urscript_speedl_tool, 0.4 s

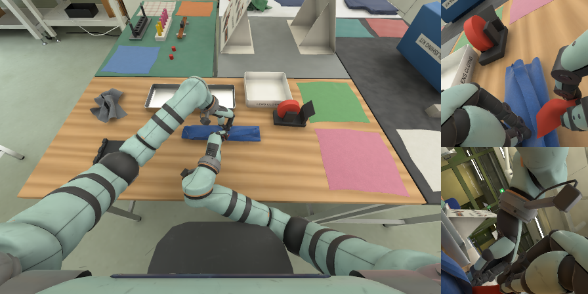R 8 458 310, 39 63 67, 7 -75 65, 0, tips 12 38 105, 19 41 105, 2 39 106. L 19 500 375, 0 98 -18, -91 -7 -41, 0, tips 11 -43 101, 18 -40 104, 3 -38 104. Base. Head 0 52. Camera 1349, 0 86 51, 100 0 0

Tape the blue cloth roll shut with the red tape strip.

speedl(in_tool([-0.008, -0.012, -0.019, 0.00, 0.00, 0.00]), a=5) # right
rq_move(255) # right
set_thumb([0.000, 0.000, 0.000]) # right
set_index([0.000, 0.000, 0.000]) # right
set_middle([0.000, 0.000, 0.000]) # right
speedl(in_tool([0.000, 0.000, 0.000, 0.00, 0.00, 0.00]), a=5) # left
rq_move(255) # left
set_thumb([0.000, 0.000, 0.000]) # left
set_index([0.000, 0.000, 0.000]) # left
set_middle([0.000, 0.000, 0.000]) # left
set_base([0.000, 0.000, 0.000])
set_head([0.00, 0.00])
